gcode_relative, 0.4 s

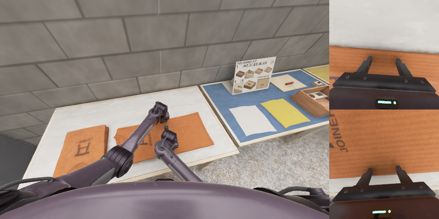R 362 -21 32, 0 1 -100, 23 -97 0, 69. L 577 28 31, 13 3 -99, 23 -97 0, 69. Base. Head 0 52. Camera 130 0 770, 61 0 -79, 0 -100 0

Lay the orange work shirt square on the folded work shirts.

T1 G91 G1 X0.2 Y-0.1 Z-3.6
T2 G91 G1 X0.4 Y0.7 Z-1.3
